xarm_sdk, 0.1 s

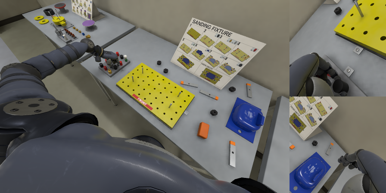R 361 -469 318, 0 0 -100, 100 -8 0, 96, tips 15 -12 123, 21 106 124, 4 106 125, -13 107 122, -28 104 102. L 549 426 38, 0 0 -100, -77 64 0, 11, tips 15 -28 124, 15 -65 125, 6 -43 73, -10 -40 64, -21 -39 58. Base. Head 21 61. Camera 111 23 580, 45 17 -88, 36 -93 0
right.set_servo_cartesian([361.1, -468.7, 318.4, 179.9, 0.0, 85.4])
right.set_gripper_position(850)
right.move_thumb(15.0, -12.1, 123.1)
right.move_index(21.1, 105.7, 124.2)
right.move_middle(4.0, 106.4, 125.3)
right.move_ring(-12.5, 106.8, 121.6)
right.move_little(-28.2, 104.4, 102.2)
left.set_servo_cartesian([548.7, 426.5, 37.9, 179.9, 0.1, -129.9])
left.set_gripper_position(93)
left.move_thumb(15.1, -28.4, 124.1)
left.move_index(15.1, -64.5, 125.2)
left.move_middle(6.4, -43.4, 72.7)
left.move_ring(-9.7, -40.2, 64.3)
left.move_little(-21.1, -39.2, 58.2)
base.move(0.0, 0.0, 0.0)
head.move(20.9, 61.2)

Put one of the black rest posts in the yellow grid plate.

right.set_servo_cartesian([360.9, -468.6, 318.4, 179.9, 0.0, 85.4])
right.move_thumb(14.9, -12.0, 123.1)
right.move_index(21.1, 105.6, 124.3)
right.move_middle(3.9, 106.3, 125.3)
right.move_ring(-12.6, 106.7, 121.6)
right.move_little(-28.2, 104.3, 102.2)
left.set_servo_cartesian([547.7, 423.9, 54.6, 179.9, 0.1, -130.2])
left.set_gripper_position(0)
left.move_thumb(16.3, -43.9, 119.5)
left.move_index(17.3, -49.7, 120.7)
left.move_middle(6.4, -43.4, 69.8)
left.move_ring(-9.8, -40.2, 61.4)
left.move_little(-20.5, -39.2, 55.6)
